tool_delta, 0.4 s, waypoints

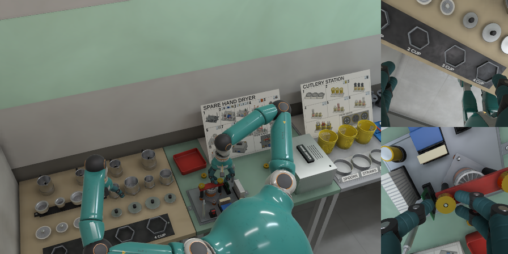R 122 1370 1146, 0 100 1, -100 0 -1, 28, tips 0 -23 145, 12 22 147, -12 22 147. L -340 1261 929, 0 100 0, 74 0 68, 126, tips 0 75 145, 12 -74 147, -12 -74 147. Base. Camera 2346, -1 68 74, 100 1 0

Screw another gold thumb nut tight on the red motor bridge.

R498501500500500399501t500500500i500500500m500500500 L500500500 B500500500
